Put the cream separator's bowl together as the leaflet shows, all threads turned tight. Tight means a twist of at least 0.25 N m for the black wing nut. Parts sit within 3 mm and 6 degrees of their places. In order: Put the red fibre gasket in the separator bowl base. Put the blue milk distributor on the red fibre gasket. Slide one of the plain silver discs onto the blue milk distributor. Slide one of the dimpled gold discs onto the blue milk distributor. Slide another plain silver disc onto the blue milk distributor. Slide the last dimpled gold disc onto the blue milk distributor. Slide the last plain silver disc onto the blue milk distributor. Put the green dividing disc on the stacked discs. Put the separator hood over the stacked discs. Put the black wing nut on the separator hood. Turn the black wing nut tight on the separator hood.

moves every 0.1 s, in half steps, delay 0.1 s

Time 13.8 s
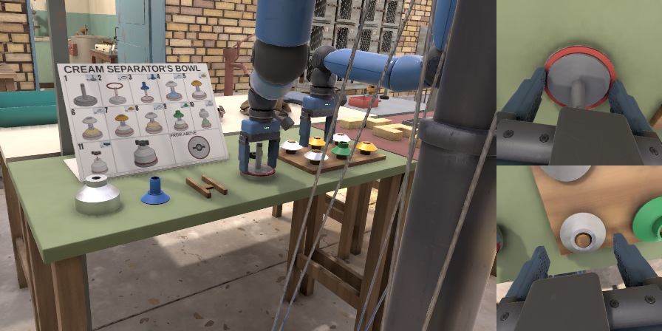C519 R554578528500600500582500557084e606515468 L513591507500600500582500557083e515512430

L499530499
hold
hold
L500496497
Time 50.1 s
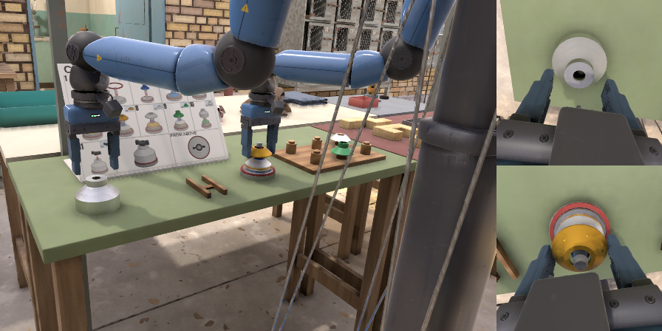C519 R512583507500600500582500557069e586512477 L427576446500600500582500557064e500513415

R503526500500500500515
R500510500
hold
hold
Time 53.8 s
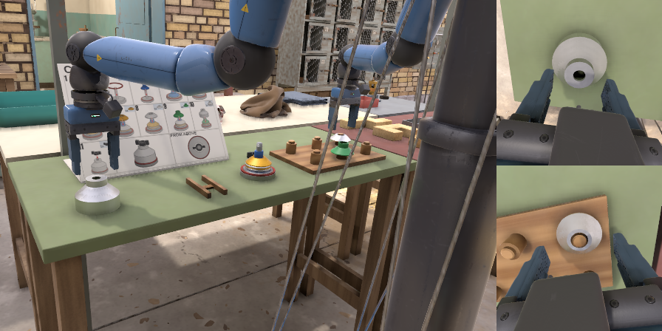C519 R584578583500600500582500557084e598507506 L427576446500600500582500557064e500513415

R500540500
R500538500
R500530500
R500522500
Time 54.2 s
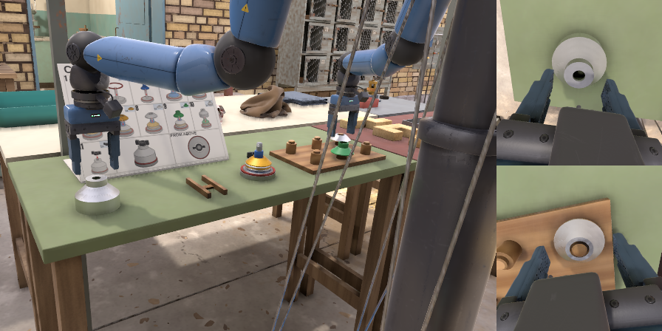C519 R584584583500600500582500557084e598506507 L427576446500600500582500557064e500513415

R500516500
hold
hold
R501500499500500500480
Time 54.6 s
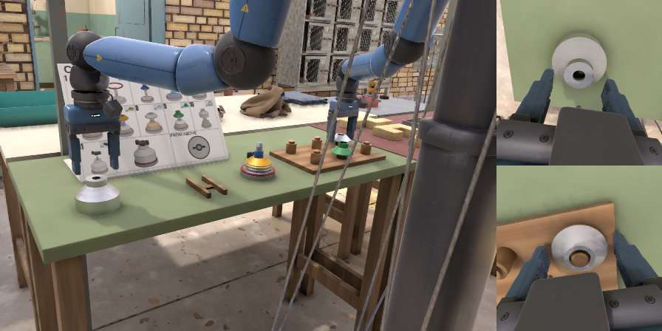C519 R584588583500600500582500557084e598506508 L427576446500600500582500557064e500513415

hold
hold
hold
hold
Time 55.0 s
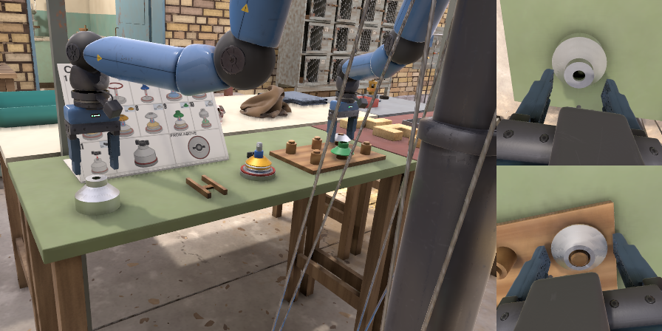C519 R584588583500600500582500557076e598506508 L427576446500600500582500557064e500513415

hold
R499494499
R497466497
R494438495
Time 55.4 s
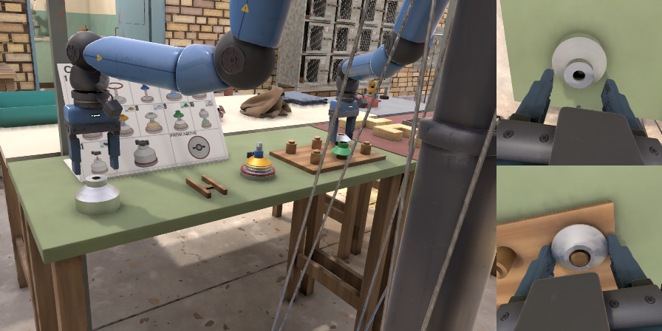C519 R584588583500600500582500557069e598506508 L427576446500600500582500557064e500513415

R481424479
R465424461
R446446444
R434474430
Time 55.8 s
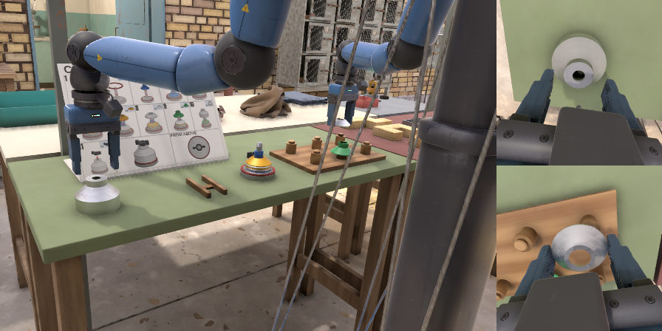C519 R580572579500600500582499557069e598509501 L427576446500600500582500557064e500513415

R428490424
R427498423
R428502424
R428502424
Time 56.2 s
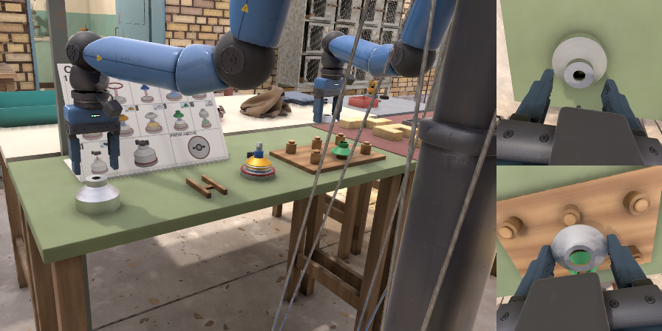C519 R565569562501600500582499557069e596512489 L427576446500600500582500557064e500513415

R427500423
R427500423
R428500424
R428500424
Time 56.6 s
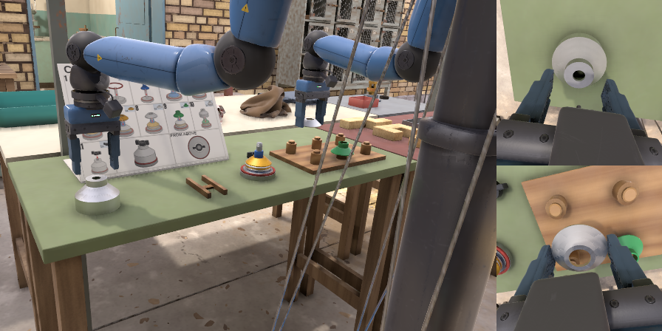C519 R549569545501600500582499557069e596514481 L427576446500600500582500557064e500513415

R427500423
R427500423
R426500424
R427500426
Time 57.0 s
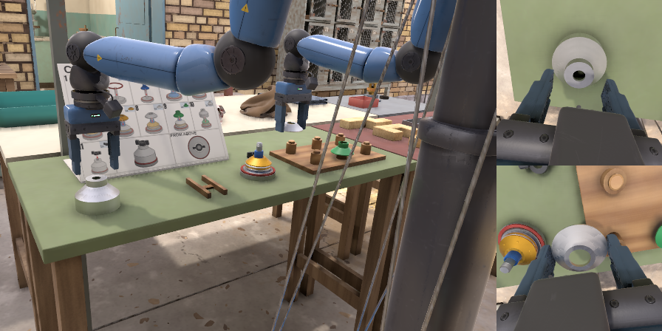C519 R533569528501600500582499557069e595514478 L427576446500600500582500557064e500513415

R428500424
R431502427
R446512446
R464520466
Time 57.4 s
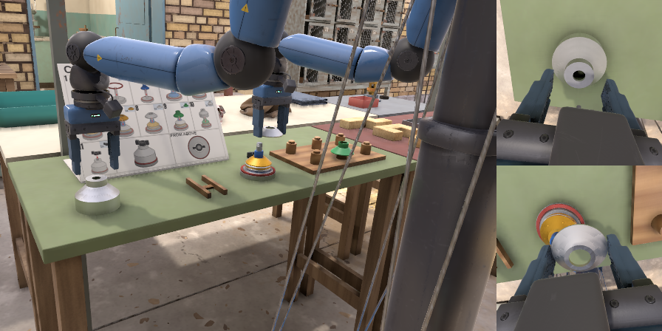C519 R517569511501600500582499557069e589513477 L427576446500600500582500557064e500513415

R484514482
hold
hold
hold
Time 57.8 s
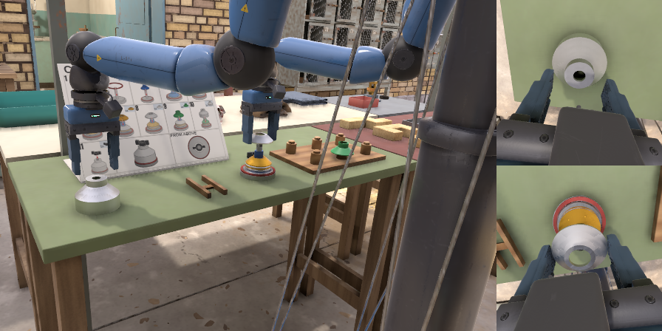C519 R513572507500600500582500557069e587513477 L427576446500600500582500557064e500513415

R500524500
R499548501
R499554501
R500550500
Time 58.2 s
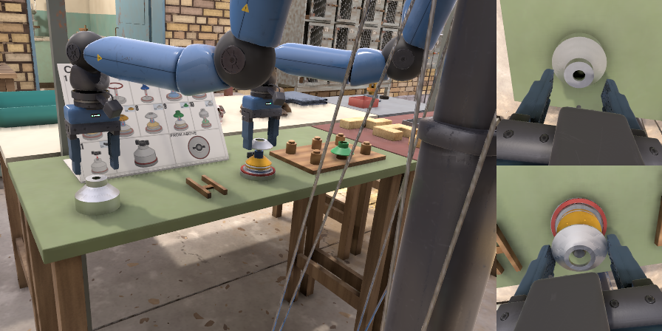C519 R513577507501600500582500557069e586513477 L427576446500600500582500557064e500513415

R501536499
R501522499501500501515
R500510500
hold
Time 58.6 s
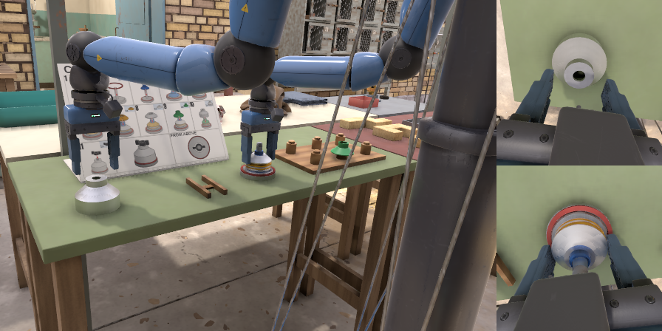C519 R513586507500600500582500557069e585512478 L427576446500600500582500557064e500513415

hold
hold
hold
hold
